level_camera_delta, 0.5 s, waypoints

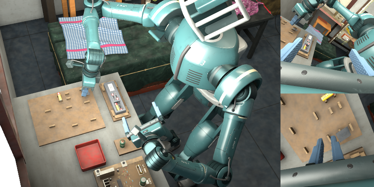R -150 1275 953, -23 97 -7, -8 5 100, 18. L 74 1111 742, -25 20 95, 86 -40 31, 110. Base. Camera 1358, 5 80 60, 100 -7 0

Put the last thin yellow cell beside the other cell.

R435505509486591499500 L500500500 B500500500
